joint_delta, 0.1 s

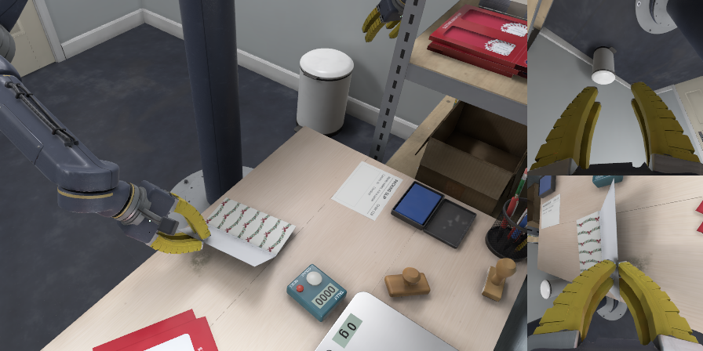R joints 56 33 -80 68 123 -60 2, 651 -132 762, 3 65 -76, 51 -66 -55, 0. L joints 35 87 -81 132 112 -98 76, 134 459 845, -55 -2 -83, 3 -100 0, 53. Camera 1158 -138 1434, -68 17 -71, 25 97 0

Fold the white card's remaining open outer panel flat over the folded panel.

R539523441613357565625501 L500500500500500500500499
